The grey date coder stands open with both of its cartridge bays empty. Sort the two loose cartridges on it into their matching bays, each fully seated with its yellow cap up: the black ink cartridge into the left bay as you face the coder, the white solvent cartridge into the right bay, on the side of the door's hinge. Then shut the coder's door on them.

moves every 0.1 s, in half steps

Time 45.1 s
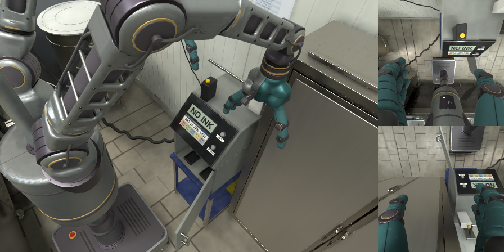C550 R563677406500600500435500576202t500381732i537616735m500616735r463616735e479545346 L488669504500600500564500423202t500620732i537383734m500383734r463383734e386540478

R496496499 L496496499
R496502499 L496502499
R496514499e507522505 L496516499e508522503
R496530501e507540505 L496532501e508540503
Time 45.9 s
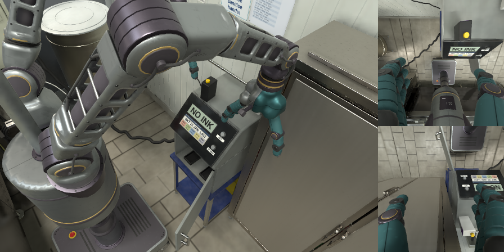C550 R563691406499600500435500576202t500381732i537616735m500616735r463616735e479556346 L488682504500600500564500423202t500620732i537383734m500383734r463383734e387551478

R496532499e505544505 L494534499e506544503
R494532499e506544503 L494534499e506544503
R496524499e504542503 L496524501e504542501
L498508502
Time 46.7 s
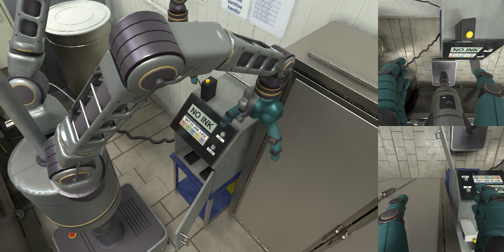C550 R562697406499600500435500576202t500381732i537616735m500616735r463616735e479565346 L488689504500600500564500423202t500620732i537383734m500383734r463383734e386560478

L500494500501500496500t500496500i500504500m500504500r500504500
L504488503499500490500t500491500i500509500m500509500r500509500
L512480504498500482500t500488500i500512500m500512500r500512500
R494496501 L519472507498500473500t500490500i500511500m500511500r500511500
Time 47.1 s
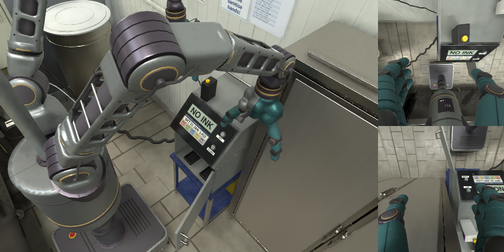C550 R563697406499600500435499576202t500381732i537616735m500616735r463616735e479565346 L491686504509600500564494423185t500609732i537395735m500395735r463395735e383559478

L527464508496498467500t500492500i500511500m500511500r500511500
L531462508497498461500t500494500i500511500m500511500r500511500
L533462509498498459500t500494500i500511500m500511500r500511500
L533460507496498459500t500493500i500511500m500511500r500511500
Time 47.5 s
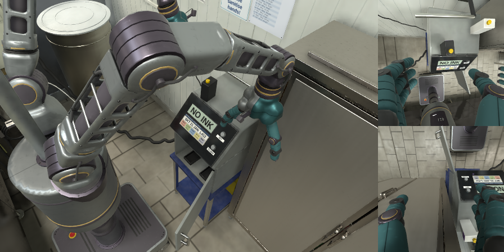C550 R562697406499600500435499576202t500381732i537616735m500616735r463616735e479565346 L500679505536593498560475424163t500601733i537409735m500409735r463409735e370556479

L533460509496498459500t500492500i500511500m500511500r500511500
L533462509498500459500t500491499i500511500m500511500r500511500
L533462509498500459500t500491499i500511500m500511500r500511500
L533462509496498459500t500491500i500511500m500511500r500511500
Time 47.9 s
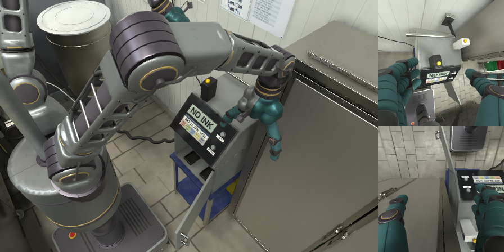C550 R562697406499600500435499576202t500381732i537616735m500616735r463616735e479565346 L509671507560580496551458425139t500590732i537423735m500423735r463423735e359555481

L531466506498498459500t500490500i500512500m500512500r500512500
L528476504501496464500t500489500i500511500m500511500r500511500
L520490499506494469500t500489500i500505500m500505500r500505500
L516506490511492475500t500489500i500504500m500504500r500504500
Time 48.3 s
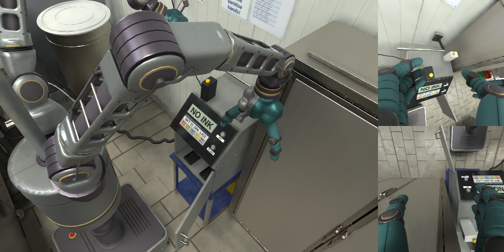C550 R562697407499600500435499576202t500381732i537616735m500616735r463616735e479565346 L516667507578563501542449425116t500578732i537434735m500434735r463434735e353557486

L507524481518488484500t500489500
L502538472522484489500t500490500e533502498
L497550465527482496500t500497500i500504500m500504500r500504500e553502495
R498496498 L489564466530478500500t500499500i500501500m500501500r500501500e576504490
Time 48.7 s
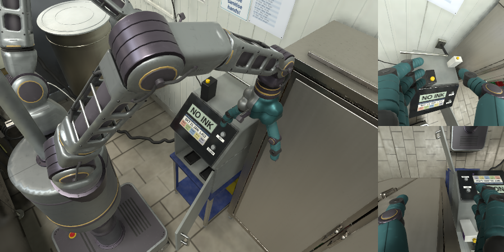C550 R562697406499600500435500576202t500381732i537616735m500616735r463616735e479565346 L517676502581556520548460422104t500569732i537437735m500437735r463437735e358558487

L489568466532476502500t500498500i500501500m500501500r500501500e598510489
L489570464532476504500t500491499i500503499m500503499r500503499e618522494
L489570464532476504500t500500499i500499500m500499500r500499500e636532493
L489568464530478504500t500499500e652544485
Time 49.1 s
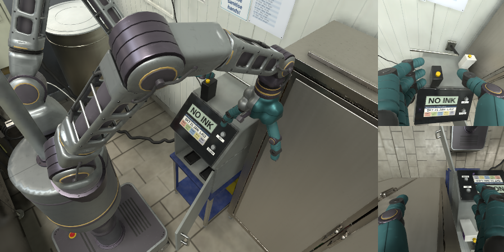C550 R563697407500600500435500576202t500381732i537616735m500616735r463616735e479565346 L515691496575549545561479423099t500566732i537438734m500438734r463438734e380562485

L490566466530478504500t500502500
L490560468530478502500
L492556471526480502500
L493548475522484501500
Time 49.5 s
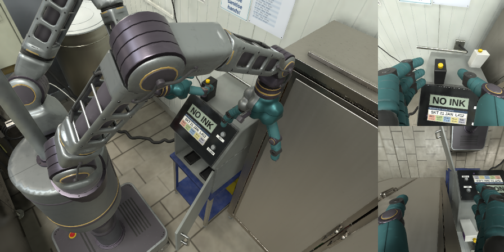C550 R563697406500600500435500576202t500381732i537616735m500616735r463616735e479565346 L514703490567539564571494430102t500566732i537437735m500437735r463437735e411573478

L493534481518486502500
L492522487512490502500
L495510493
L494504499502498500500
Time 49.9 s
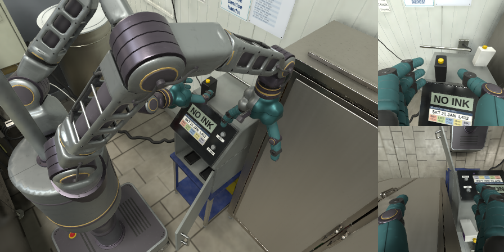C550 R563697406499600500435500576202t500381732i537616735m500616735r463616735e478565346 L513708488562534570575500434102t500566732i537437735m500437735r463437735e424581472

L496498501
hold
hold
hold
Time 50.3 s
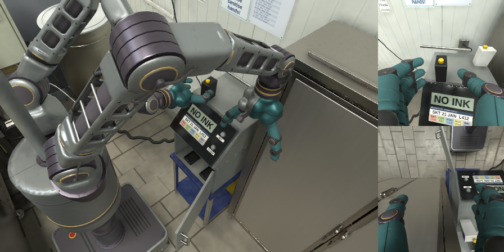C550 R563697406499600500435500576202t500381732i537616735m500616735r463616735e479565346 L513708488562534570575500434102t500566732i537437735m500437735r463437735e425581471

L496496499
L494494501
hold
hold
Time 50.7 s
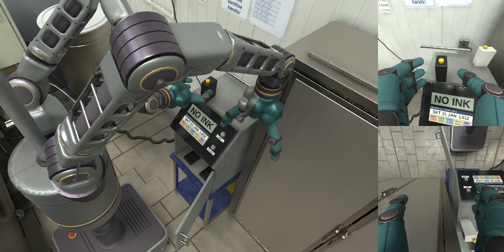C550 R562697406499600500435500576202t500381732i537616735m500616735r463616735e479565346 L513708488562534570575500434102t500566732i537437735m500437735r463437735e424581471

L496496499
hold
Lt500498500i500502500m500502500r500502500
L501502506t500492500i500508500m500508500r500508500
L508510513500496500500t500488500i500512500m500512500r500512500
L521524523500492500500t500488500i500512500m500512500r500512500
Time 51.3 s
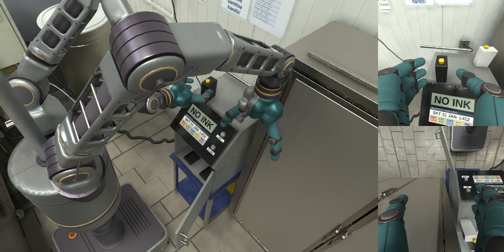C550 R562697406499600500435500576202t500381732i537616735m500616735r463616735e479565346 L514709490561534571576500435088t500560732i537444735m500444735r463444735e426582472

L532534531500490498500t500488500i500512500m500512500r500512500
L534538535t500494500i500501500m500501500r500501500
L529536536500496500500t500495499i500503499m500503499r500503499
L523534538t500499500i500502500m500502500r500502500
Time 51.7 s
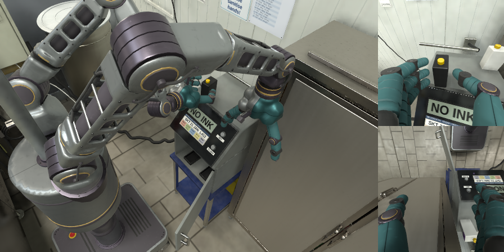C550 R563697406499600500435500576202t500381732i537616735m500616735r463616735e479565346 L521717497557534575580500439071t500550732i537451735m500451735r463451735e433591473

L520530533t500496500i500505500m500505500r500505500
L513522524i500504500m500504500r500504500
L508512513i500502500m500502500r500502500
L501502506t500489498i500506499m500506499r500506499
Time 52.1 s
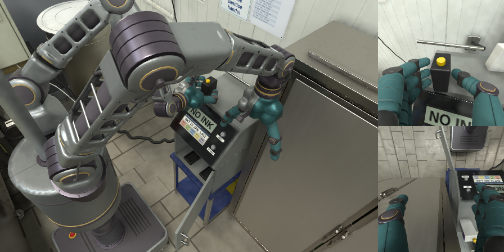C550 R562697407499600500435500576202t500381732i537616735m500616735r463616735e478565346 L525723502557534575580500440063t500547732i537456735m500456735r463456735e436596475

Lt500499500i500501500m500501500r500501500
Lt500494499i500504499m500504499r500504499
Lt500503501i500499500m500499500r500499500
Lt500500501i500501500m500501500r500501500
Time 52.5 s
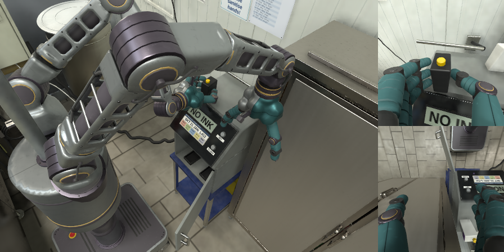C550 R562697406499600500435500576202t500381732i537616735m500616735r463616735e479565346 L525723502557534575579500439055t500543731i537459734m500459734r463459734e436596476

Lt500497501i500504501m500504501r500504501
hold
Lt500496500i500504500m500504500r500504500
Lt500501500i500505500m500505500r500505500
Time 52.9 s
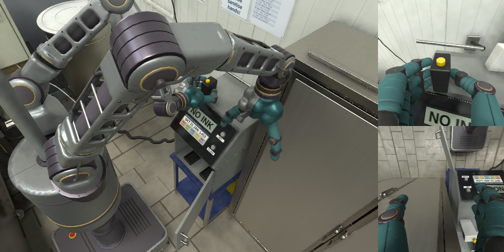C550 R563697406499600500435500576202t500381732i537616735m500616735r463616735e479565346 L526723502557534575579500439049t500540732i537463735m500463735r463463735e436596476

Li500505500m500505500r500505500
Li500505500m500501500r500500499
L498498500i500505500m500499500r500499500
Lt500496499i500501499m500502499r500503499
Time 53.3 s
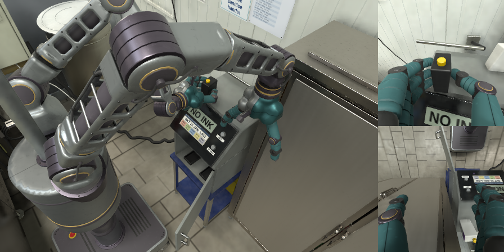C550 R562697406499600500435500576202t500381732i537616735m500616735r463616735e479565346 L525723503557534575579500439049t500542732i537467735m500465735r463464735e436596476

Lt500488497i500505498m500507498r500508499
Lt500480494i500509497m500511497r500512497
Lt500478493i500512497m500512497r500512497
L496496499r500512497
L494490497
L493482495
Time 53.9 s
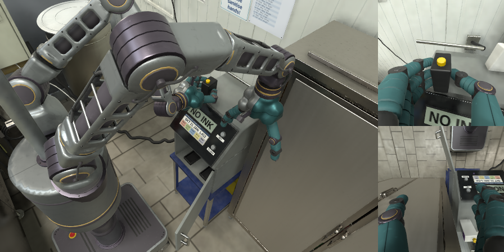C550 R563697406499600500435500576202t500381732i537616735m500616735r463616735e479565346 L526723502557534575579500439044t500540731i537468734m500467734r463466734e436596475

L491468493
L486458488
L476454481
L467458473
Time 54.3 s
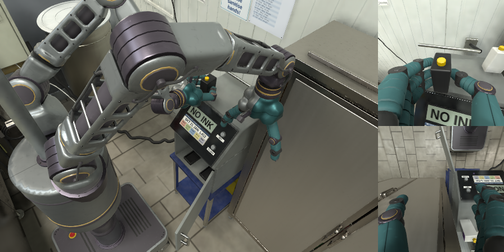C550 R563697406499600500435499576202t500381732i537616735m500616735r463616735e479565346 L523716499557535574579500439044t500540731i537468734m500467734r463466734e431590474

L459466464502498498500
L451476457
L448488450502496500500
L447502446502492500500
